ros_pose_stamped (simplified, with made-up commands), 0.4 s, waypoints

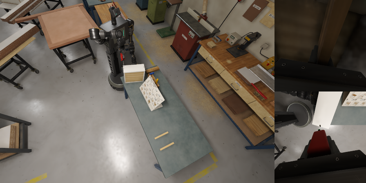R 440 -217 522, 0 0 -100, 99 -15 0, 42. L 552 -80 140, 79 -61 -1, 61 79 0, 16. Base. Camera 1292 -880 1575, -31 36 -88, 71 70 4
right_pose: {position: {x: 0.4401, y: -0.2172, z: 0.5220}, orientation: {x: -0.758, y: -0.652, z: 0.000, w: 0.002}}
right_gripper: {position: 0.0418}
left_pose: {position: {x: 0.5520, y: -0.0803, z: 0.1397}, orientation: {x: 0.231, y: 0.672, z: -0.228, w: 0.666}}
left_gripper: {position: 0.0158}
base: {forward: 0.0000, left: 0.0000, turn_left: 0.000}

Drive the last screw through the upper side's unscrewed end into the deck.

right_pose: {position: {x: 0.4395, y: -0.2212, z: 0.5025}, orientation: {x: -0.758, y: -0.652, z: 0.000, w: 0.002}}
right_gripper: {position: 0.0323}
left_pose: {position: {x: 0.5530, y: -0.0805, z: 0.1395}, orientation: {x: 0.230, y: 0.672, z: -0.227, w: 0.666}}
left_gripper: {position: 0.0000}
base: {forward: -0.0001, left: 0.0000, turn_left: 0.000}
